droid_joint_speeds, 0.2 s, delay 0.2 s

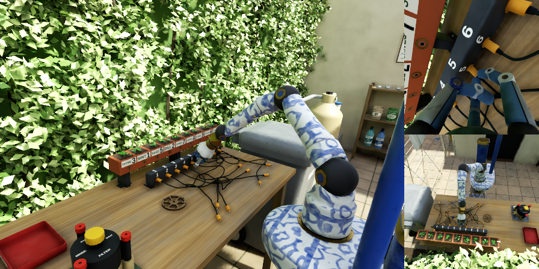R joints 40 54 33 89 110 -10 40, 713 -166 52, 64 -2 -77, -77 2 -64, 28, tips 0 29 102, 10 16 144, -8 16 144. Torso joints 485. Base. Camera -19 768 602, 56 -76 -32, -79 -61 4

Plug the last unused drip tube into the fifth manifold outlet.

[-0.01, -0.01, -0.02, 0.01, -0.01, 0.02, 0.02, 0.89, 0.000, 0.000, 0.000, 0.000, 0.000, 0.000, 0.000, 0.000, 0.000, 0.000, 0.000, 0.000, 0.00]
